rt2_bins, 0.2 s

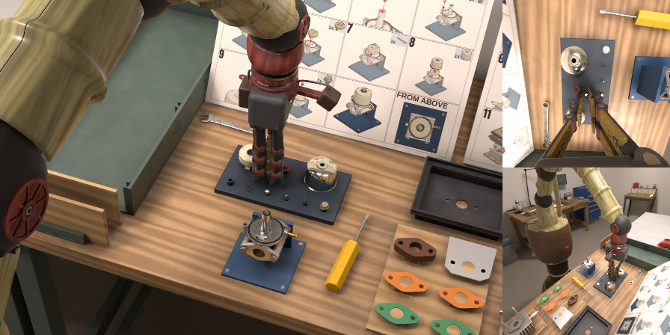R 696 -147 31, 0 0 -100, -100 2 0, 11. Base. Camera -183 -324 947, 68 16 -71, 25 -97 2

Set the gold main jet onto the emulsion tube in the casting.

0 128 128 128 128 128 128 255 128 128 128
